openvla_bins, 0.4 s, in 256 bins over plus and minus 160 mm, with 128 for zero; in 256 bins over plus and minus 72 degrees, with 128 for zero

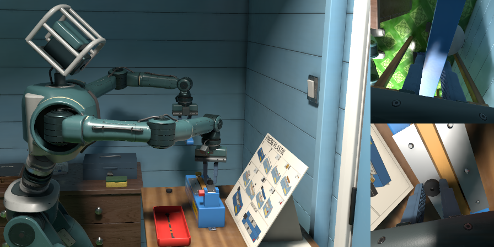R 90 203 1809, -1 98 20, -99 -3 10, 22. L -3 33 2245, -1 98 21, 99 -1 12, 25. Base. Camera 1477, 2 -98 -21

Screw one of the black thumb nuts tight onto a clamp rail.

128 128 128 129 74 116 75 128 128 128 128 128 128 0 128 128 128
